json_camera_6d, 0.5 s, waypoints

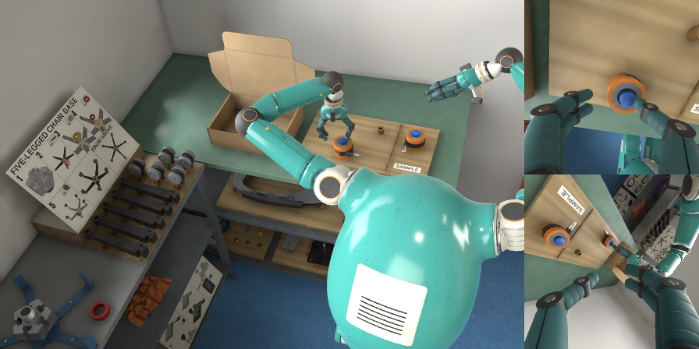R 534 -242 1669, -70 34 63, -68 -2 -74, 36, tips 0 -27 146, 12 26 146, -12 26 147. L 256 -137 1880, 14 67 73, 97 6 -24, 58, tips 0 41 147, 12 -34 147, -12 -34 147. Base. Camera 1431, -12 -66 -74
{"right": {"position": [0.534, -0.242, 1.669], "rotation": [0.242, 0.939, -0.245, -0.677, -0.017, -0.736], "gripper": 0.036, "thumb": [0.000, -0.027, 0.146], "index": [0.012, 0.026, 0.146], "middle": [-0.012, 0.026, 0.147]}, "left": {"position": [0.256, -0.137, 1.880], "rotation": [0.205, -0.744, 0.636, 0.968, 0.060, -0.242], "gripper": 0.058, "thumb": [0.000, 0.041, 0.147], "index": [0.012, -0.034, 0.147], "middle": [-0.012, -0.034, 0.147]}, "base": [0.000, 0.000, 0.000]}

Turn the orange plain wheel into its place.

{"right": {"position": [0.534, -0.242, 1.668], "rotation": [0.242, 0.939, -0.243, -0.677, -0.017, -0.736], "gripper": 0.037, "thumb": [0.000, -0.027, 0.146], "index": [0.012, 0.026, 0.147], "middle": [-0.012, 0.027, 0.146]}, "left": {"position": [0.270, -0.139, 1.873], "rotation": [0.205, -0.744, 0.635, 0.970, 0.067, -0.235], "gripper": 0.075, "thumb": [0.000, 0.047, 0.145], "index": [0.012, -0.045, 0.147], "middle": [-0.012, -0.045, 0.147]}, "base": [0.000, 0.000, 0.000]}
